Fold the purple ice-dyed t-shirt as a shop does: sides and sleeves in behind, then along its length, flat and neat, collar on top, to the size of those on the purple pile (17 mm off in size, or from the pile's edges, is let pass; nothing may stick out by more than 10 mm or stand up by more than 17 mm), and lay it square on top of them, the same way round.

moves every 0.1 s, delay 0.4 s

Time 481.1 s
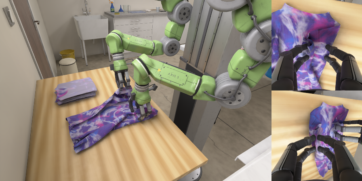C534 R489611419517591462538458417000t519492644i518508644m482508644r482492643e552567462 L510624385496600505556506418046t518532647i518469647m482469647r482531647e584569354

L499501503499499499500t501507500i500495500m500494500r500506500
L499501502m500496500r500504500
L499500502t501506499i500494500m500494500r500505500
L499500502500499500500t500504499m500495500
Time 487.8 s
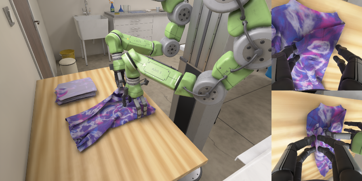C534 R488612421517591462538458417000t519492644i518508644m482508644r482492643e551568461 L504624392504600495561493421102t518559646i518441647m482441647r482559646e569570359

R500499502501500501500 L496499505497500497500t500498500i500502500m500502500r500497500e487493507
R499500502502500501500 L495499506497500498500t500495501i500505501m500506501r500494501
R499501502502500501500 L497500504t500497500i500502500m500502500r500498500
R499499502503500501500 L498499503t500497501i500505501m500505501r500495501
R499499503503500502500 L499500502t500489500i500517500m500517500r500482500
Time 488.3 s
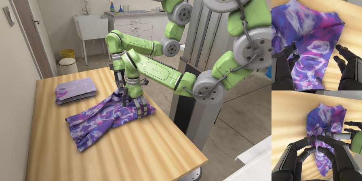C534 R488612421517591462537458417000t519492644i518508644m482508644r482492643e551567461 L504624392505600494561492421103t518560647i518441647m482440647r482560647e568569359

R499500503503500502500 L499501501501499501500t500498500i500503500m500503500r500496500
R499500504503500501500 L499501501502499501500t500499499i500501499m500501499r500499499
R499500504504500501500 L500502501504500502500t500504499i500501499m500501499r500499499
R499499503504500502500 L500502501504500503500t500497500i500510499m500511499r500489499
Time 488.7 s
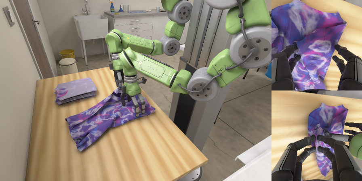C534 R488612422516592465538461416000t519492644i518508644m482508644r482492643e552566462 L502624394507599491561489421096t518556647i518444647m482444647r482556647e564568361

R498499503504500502500 L500503500504500504500t500499500i500499500m500499500r500501500
R499500503503500501500 L501502500505500504500t500498500i500496500
R499500503503500501500 L501502499505500503500
R499500502503500501500 L501502499504500503500
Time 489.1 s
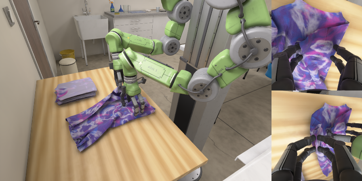C534 R487612424514594469539466414000t519492644i518508643m482508644r482492643e551566462 L501624394505600494561492421086t518553647i518451647m482451647r482549647e565569361

R499499502502500501500 L501502499503500502500
R499500502502500501500 L501501500502500502500
hold
Lt500501500i500498500m500497500r500503500
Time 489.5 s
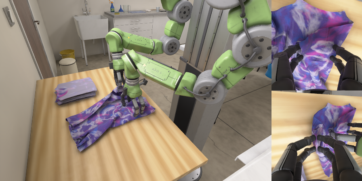C534 R486612425512596474540471413000t519492644i518508643m482508644r482492643e551566463 L501625395500600501562501421084t518551647i518451647m482451647r482549647e569569359

L500502501t500502500r500504500
L499502502501500500500
L499501502t500504500i500497500m500497500r500507500
L499501502t500502500i500498500
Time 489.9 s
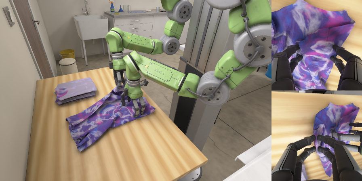C534 R486612426511597477540474412000t519492644i518508643m482508644r482492643e551565463 L501626394497600503562504421085t518551646i518450647m482450647r482550647e571570358

Lt500504500i500495500m500495500r500508500
L500502502t500502500i500498500m500498500r500505500
L500502502500500500500t500505500i500495500m500495500r500508500
L499502502t500503500i500498500m500497500r500505500
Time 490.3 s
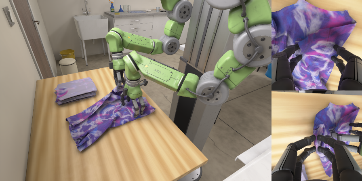C534 R486612426511597477540474412000t519492644i518508643m482508644r482492643e551565463 L501625395497600503562504421090t518554646i518448647m482448647r482553646e571570358

Lt500506500i500495500m500493500r500508500
L500501501t500504500i500498500m500494499r500505499
L500501502t500507500i500495500m500490499r500508499
L499501502500500500500t500505499i500497500m500491498r500506499
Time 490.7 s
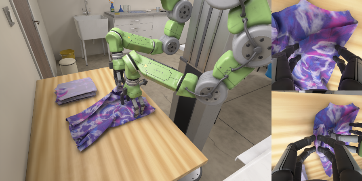C534 R486612426511597477540474412000t519492644i518508643m482508644r482492643e551565463 L500626396497600503561504421097t518558646i518445647m482445647r482558647e570570358

L499501502t500508499i500495500m500488498r500508499
L499501502t500507499m500488498
Lm500489497
Lt500503499r500498500
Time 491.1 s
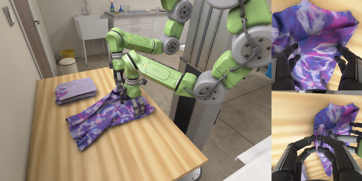C534 R486612426511597477540474412000t519492644i518508643m482508644r482492643e551565463 L500626397497600503561504421106t518563647i518441647m482442647r482563647e569570359

Lt500501500m500492498r500495501
Lm500493498
Lt500497501i500501500m500501500r500496501
L500500500t500490502i500508501m500514503r500491502
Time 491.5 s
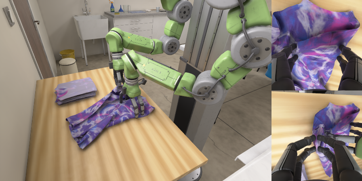C534 R486612426511597477540474412000t519492644i518508643m482508644r482492643e551565463 L499626397498600503562504421117t518569646i518436647m482435647r482570646e568570359

Lt500483503i500518502m500524504r500482503
Lt500480502i500525502m500530503r500475503
Lt500488501i500516501m500519501r500484501
Lt500496500i500505500m500506500r500493500
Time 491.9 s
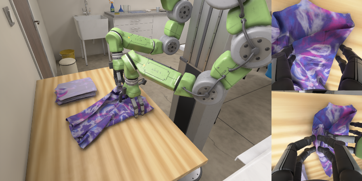C534 R486612426511597477540474412000t519492644i518508643m482508644r482492643e551565463 L499626397497600503561504421118t518570646i518436647m482430645r482566647e568570359

Lt500499499i500499499m500499499r500499499
Lt500498498i500498498m500498498r500501498
Lt500497498
Lt500496499i500501499m500501499r500499499
